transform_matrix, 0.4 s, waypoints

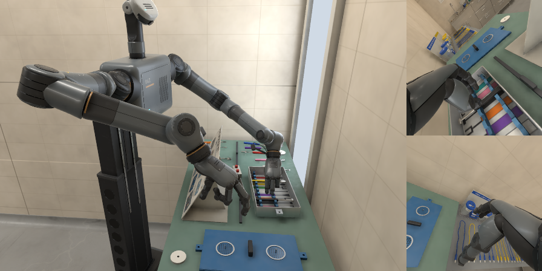R 540 -397 348, 0 1 -100, 100 -9 0, 96, tips 17 -13 122, 29 106 123, 6 107 125, -13 40 66. L 593 98 83, 3 1 -100, -23 97 0, 19, tips 17 -29 124, 25 -65 124, 6 -64 125, -13 -40 64. Base. Camera 721 -988 810, -34 85 -40, 93 37 -1
right matrix: 0.087 0.996 -0.002 0.540 0.996 -0.087 0.009 -0.397 0.009 -0.003 -1.000 0.348; gripper: 0.096; thumb: 0.017 -0.013 0.122; index: 0.029 0.106 0.123; middle: 0.006 0.107 0.125; ring: -0.013 0.040 0.066
left matrix: -0.972 -0.233 0.025 0.593 -0.233 0.972 0.007 0.098 -0.026 0.001 -1.000 0.083; gripper: 0.019; thumb: 0.017 -0.029 0.124; index: 0.025 -0.065 0.124; middle: 0.006 -0.064 0.125; ring: -0.013 -0.040 0.064
base: 0.000 0.000 0.000

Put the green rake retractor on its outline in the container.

right index: 0.029 0.106 0.124
left matrix: -0.972 -0.232 0.023 0.593 -0.232 0.973 0.006 0.098 -0.024 0.001 -1.000 0.092; index: 0.025 -0.064 0.124; ring: -0.013 -0.040 0.066
